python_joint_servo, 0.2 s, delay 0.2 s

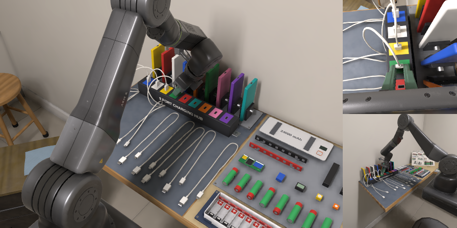R joints -8 57 66 36 58 -101, 652 148 73, 1 51 -86, 100 -1 0, 15. Torso joints 528. Base. Camera -119 -424 836, 58 46 -67, 60 -80 -2
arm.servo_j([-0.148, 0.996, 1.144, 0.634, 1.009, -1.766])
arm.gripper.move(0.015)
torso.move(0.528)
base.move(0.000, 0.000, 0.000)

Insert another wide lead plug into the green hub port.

arm.servo_j([-0.151, 0.994, 1.146, 0.627, 1.009, -1.758])
arm.gripper.move(0.027)
